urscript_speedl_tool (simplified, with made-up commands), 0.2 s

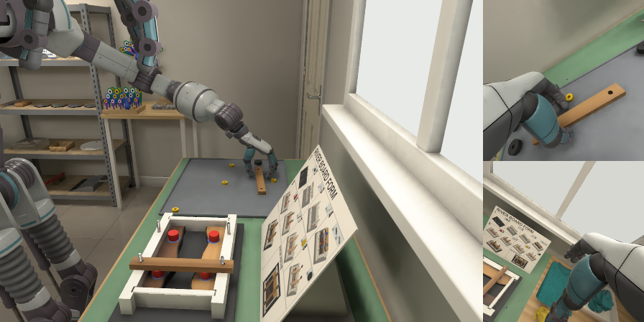R -181 29 422, 0 100 0, 100 0 -5, 119, tips 21 -14 152, 30 130 154, 6 130 155. L 67 532 1233, 0 100 0, -100 0 -1, 42, tips 21 -27 153, 34 -89 155, 9 -89 154. Base. Camera 561, 0 36 93, 100 1 0

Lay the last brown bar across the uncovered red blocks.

right: speedl(in_tool([0.000, 0.000, 0.000, 0.00, 0.00, 0.00]), a=5)
right: rq_move(0)
right: set_thumb([0.000, 0.000, 0.000])
right: set_index([0.000, 0.000, 0.000])
right: set_middle([0.000, 0.000, 0.000])
left: speedl(in_tool([0.001, 0.000, 0.016, 0.00, 0.00, 0.00]), a=5)
left: rq_move(164)
left: set_thumb([0.000, 0.000, 0.000])
left: set_index([0.000, 0.000, 0.000])
left: set_middle([0.000, 0.000, 0.000])
set_base([0.000, 0.000, 0.00])
